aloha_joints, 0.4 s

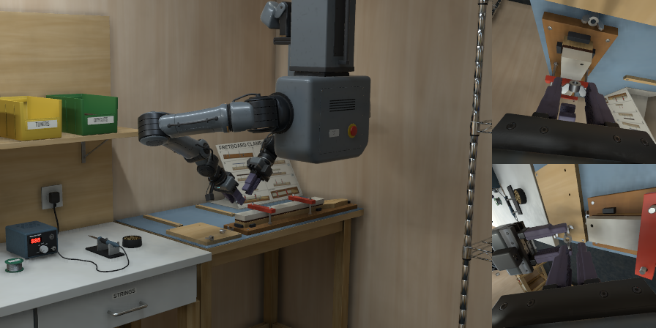R joints 85 51 -107 122 -34 4 -25, 384 -50 1055, -1 68 -73, 0 -73 -68, 14. L joints 81 44 -109 117 -28 0 65, 385 6 1024, 0 -70 -71, 100 0 -1, 38. Torso joints 781. Base. Camera -1492 1838 1588, 70 -70 -16, -71 -71 1
[1.410, 0.763, -1.908, 2.043, -0.487, 0.006, 1.134, 0.40, 1.483, 0.896, -1.875, 2.125, -0.592, 0.070, -0.433, 0.15, 0.781, 0.000, 0.000, 0.000]

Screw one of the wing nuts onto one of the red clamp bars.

[1.415, 0.764, -1.906, 2.046, -0.491, 0.007, 1.139, 0.30, 1.478, 0.882, -1.882, 2.123, -0.550, 0.067, -0.430, 0.15, 0.779, 0.000, 0.000, 0.000]
